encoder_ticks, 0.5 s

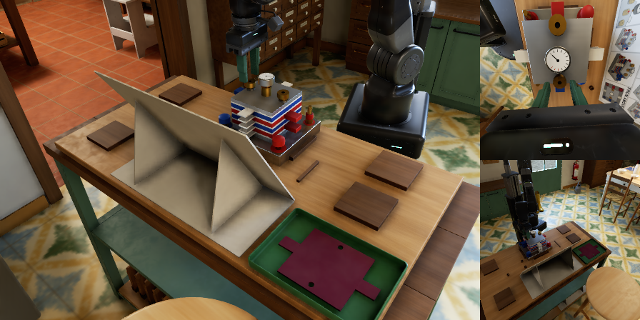R joints 38 22 81 0 77 -114, 379 -329 191, 0 0 -100, 97 -24 0, 39. Torso joints 328. Base. Camera 1228 34 645, -71 -34 -62, -39 92 -6
2477,2298,2972,2048,2925,752,39,328,0,0,2048

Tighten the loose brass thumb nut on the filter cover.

2477,2308,3002,2048,2882,279,0,328,0,0,2048
